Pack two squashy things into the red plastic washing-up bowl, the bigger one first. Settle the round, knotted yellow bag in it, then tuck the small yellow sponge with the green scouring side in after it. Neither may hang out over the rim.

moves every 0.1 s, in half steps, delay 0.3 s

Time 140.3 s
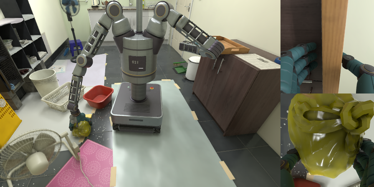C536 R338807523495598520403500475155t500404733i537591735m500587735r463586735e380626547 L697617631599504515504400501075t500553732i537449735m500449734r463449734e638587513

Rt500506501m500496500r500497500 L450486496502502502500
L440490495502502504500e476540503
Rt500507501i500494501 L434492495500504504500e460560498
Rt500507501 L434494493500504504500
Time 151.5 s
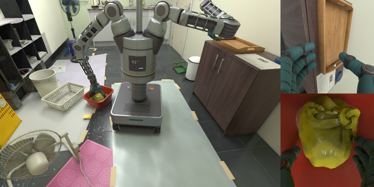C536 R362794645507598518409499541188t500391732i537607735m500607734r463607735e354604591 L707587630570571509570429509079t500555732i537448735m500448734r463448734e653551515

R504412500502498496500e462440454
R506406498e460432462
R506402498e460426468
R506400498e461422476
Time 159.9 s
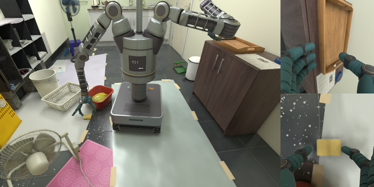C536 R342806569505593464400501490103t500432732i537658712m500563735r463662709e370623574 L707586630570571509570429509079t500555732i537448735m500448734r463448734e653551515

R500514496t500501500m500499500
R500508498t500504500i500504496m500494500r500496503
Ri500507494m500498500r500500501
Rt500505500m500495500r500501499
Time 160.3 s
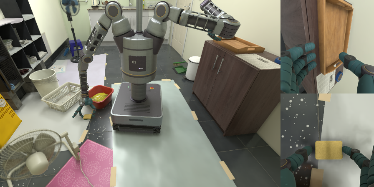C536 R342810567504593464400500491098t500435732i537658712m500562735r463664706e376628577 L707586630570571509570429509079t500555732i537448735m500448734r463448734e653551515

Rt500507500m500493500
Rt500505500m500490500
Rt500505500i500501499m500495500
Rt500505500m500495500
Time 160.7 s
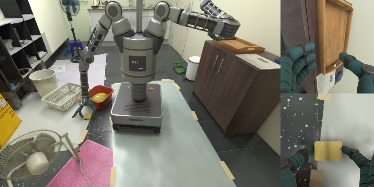C536 R342811567503593464400499491092t500439732i537663708m500560735r463664707e377628577 L707586630570571509570429509079t500555732i537448735m500448734r463448734e653551515

Rt500505500m500495500
hold
Rt500501500m500499500
Rt500504499i500499501m500495499r500498502
Rt500507498i500494505m500490498r500491507
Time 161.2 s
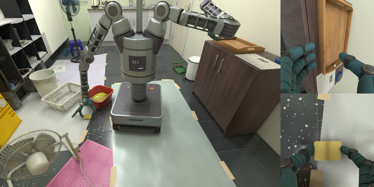C536 R342811567503593464400499491084t500444732i537664707m500556735r463664706e377628577 L707586630570571509570429509079t500555732i537448735m500448734r463448734e653551515

Rt500509499i500490509m500487498r500490508
Rt500508499i500490509m500488498r500490508
Rt500507499i500490508m500489498r500490508
Rt500506499i500489508m500491499r500490507
Rt500504500i500491506m500494500r500489507
Rt500503500i500499501m500496500r500489507
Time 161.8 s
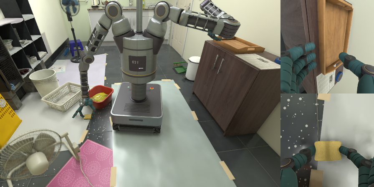C536 R342811567503593464400500491073t500449731i537653717m500550734r463653716e377628577 L707586630570571509570429509079t500555732i537448735m500448734r463448734e653551515

R500498500i500507495m500495500r500491506
R500494500t500506499i500509494m500490499r500492505
R500490500t500507499i500504497m500489498r500491505
R500484500i500500499m500489498r500492504
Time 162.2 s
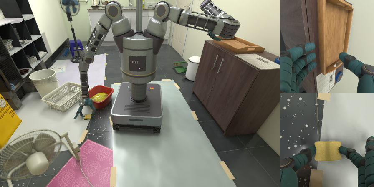C536 R342811567503593464400499491073t500449732i537642724m500550734r463640724e377628577 L707586630570571509570429509079t500555732i537448735m500448734r463448734e653551515

R500476500t500508499i500497502m500489498r500492504
R498462502i500494504r500493503
R498448500t500508499i500491505
R498436500t500508499i500495503m500491499
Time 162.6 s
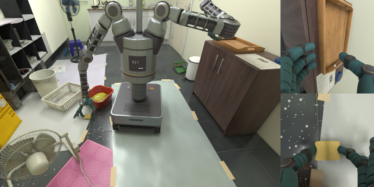C536 R342809567502593464400499491067t500451732i537644723m500546734r463631729e371624575 L707586630570571509570429509079t500555732i537448735m500448734r463448734e653551515

R498424498i500497501m500491499r500498501
R500412500t500507499i500496502m500490499
R498406498t500507498m500490498
R498408498t500508499i500494503m500490498
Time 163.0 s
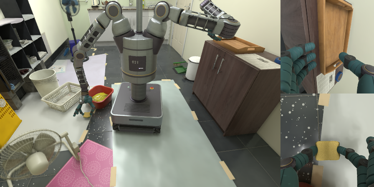C536 R342798567501594465400498491061t500455732i537637727m500544734r463626731e357609570 L707586630570571509570429509079t500555732i537448735m500448734r463448734e653551515

R498414498i500495502m500490498
R500426500t500507499
R498440500t500507499i500496502m500490498
R500466500t500507499i500495502
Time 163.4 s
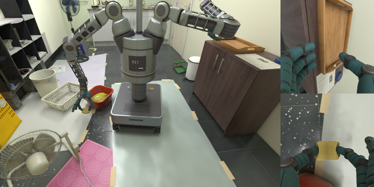C536 R342779567501594465400498492056t500457731i537632729m500541734r463624732e345590565 L707586630570571509570429509079t500555732i537448735m500448734r463448734e653551515

Rm500490498
R502500500t500507499
Rm500490498
Rt500507498
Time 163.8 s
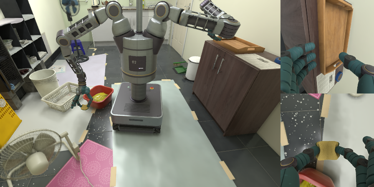C536 R342769567502594465400499491052t500459732i537626732m500539734r463624732e341583564 L707586630570571509570429509079t500555732i537448735m500448734r463448734e653551515

Ri500501499r500501500
R500496504500504500500t500504499i500512494m500495499r500512494
R500494510502510500500t500499500i500526485m500499500r500526485
R499490518502518500500t500496501i500528484m500503501r500530482
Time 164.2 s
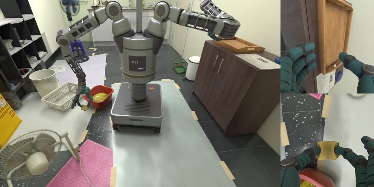C536 R342769567503593464400500491048t500461731i537624732m500537734r463625732e341583564 L707586630570571509570429509079t500555732i537448735m500448734r463448734e653551515

R501488524504524500500i500521486r500525483
R503486530504530500500t500499500i500518487r500517486
R502484534506536500500i500512490
R504484536506538500500t500503499r500506495
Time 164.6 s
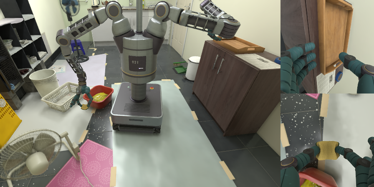C536 R342767571498594466400500503060t500456733i537652716m500544735r463655715e340581566 L707586630570571509570429509079t500555732i537448735m500448734r463448734e653551515

R502484534504536500500t500507499i500499501m500491498r500499502
R502484534504536500500t500510498i500490508m500487497r500492506
R502484536506536500500m500486496r500490508
R502484534506536500500t500509498i500490508r500490508
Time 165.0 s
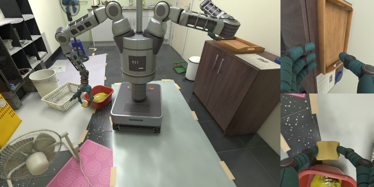C536 R343764578489595472405498531062t500454733i537663707m500545736r463664706e338578570 L707586630570571509570429509079t500555732i537448735m500448734r463448734e653551515

R500484534506536500500t500507498i500490507m500491498r500490507
R500484534506536500500t500505499i500489507m500494499r500490507e495490514
R502486536506536500500t500503499i500489507m500496499r500489507
R504488540506538500500m500497500r500492506
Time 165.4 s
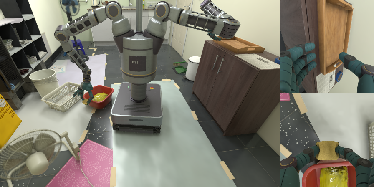C536 R343761586482596480417496556053t500459732i537651717m500539734r463652716e337575572 L707586630570571509570429509079t500555732i537448735m500448734r463448734e653551515

R502490542504538502500t500502500i500501500m500497500r500499501
R502494546506536502500t500502500i500507496m500497500r500505497
R500496550506536500500i500510494r500509494e499498522
R499498552506536500500t500502499i500509493m500496499r500510493e499498526
